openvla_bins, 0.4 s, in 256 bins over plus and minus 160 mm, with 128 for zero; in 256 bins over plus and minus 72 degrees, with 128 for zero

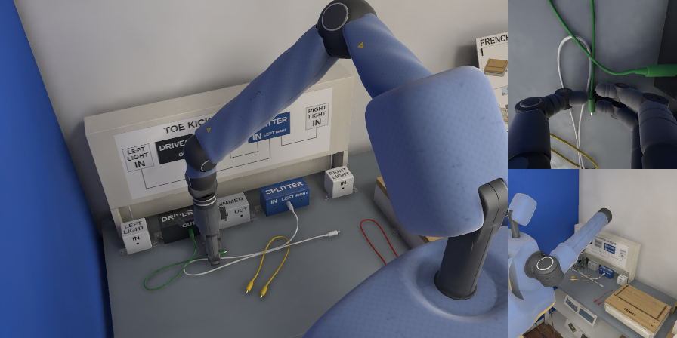R -111 240 1349, 8 85 52, -18 -50 85, 10, tips 0 -18 158, 15 14 160, -15 15 159. Base. Camera 1030, -6 -78 -63

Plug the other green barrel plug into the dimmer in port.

128 128 128 128 128 128 6 128 127 128 128 124 128 128 128 128 128 128 128
